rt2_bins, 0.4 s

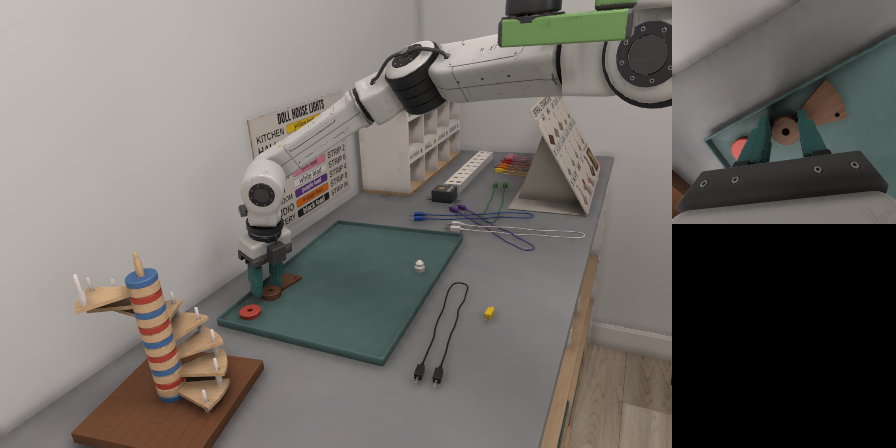R 967 13 29, 20 -5 -98, -26 -97 0, 38. Base. Camera 351 672 509, 51 -77 -38, -85 -51 -10

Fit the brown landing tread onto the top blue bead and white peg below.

0 127 137 186 128 128 152 174 128 128 128
